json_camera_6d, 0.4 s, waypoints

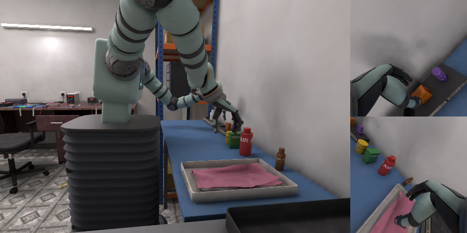R 168 45 607, -2 98 19, 100 0 9, 49, tips 12 9 104, 18 70 105, 4 70 105. L 321 11 1076, -1 98 19, -99 1 -12, 39, tips 13 -14 105, 18 -65 106, 3 -65 106. Base. Camera 308, 1 -98 -19
{"right": {"position": [0.168, 0.045, 0.607], "rotation": [-0.085, -0.191, 0.978, 0.996, 0.000, 0.086], "gripper": 0.049, "thumb": [0.012, 0.009, 0.104], "index": [0.018, 0.070, 0.105], "middle": [0.004, 0.070, 0.105]}, "left": {"position": [0.321, 0.011, 1.076], "rotation": [0.120, 0.195, -0.974, -0.993, 0.011, -0.120], "gripper": 0.039, "thumb": [0.013, -0.014, 0.105], "index": [0.018, -0.065, 0.106], "middle": [0.003, -0.065, 0.106]}, "base": [0.000, 0.000, 0.000]}

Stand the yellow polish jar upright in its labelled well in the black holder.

{"right": {"position": [0.168, 0.044, 0.608], "rotation": [-0.076, -0.191, 0.979, 0.997, 0.001, 0.078], "gripper": 0.048, "thumb": [0.012, 0.009, 0.104], "index": [0.018, 0.070, 0.105], "middle": [0.004, 0.070, 0.105]}, "left": {"position": [0.307, 0.006, 1.025], "rotation": [0.005, 0.195, -0.981, -1.000, -0.012, -0.007], "gripper": 0.043, "thumb": [0.013, -0.011, 0.105], "index": [0.018, -0.068, 0.106], "middle": [0.003, -0.067, 0.106]}, "base": [0.000, 0.000, 0.001]}
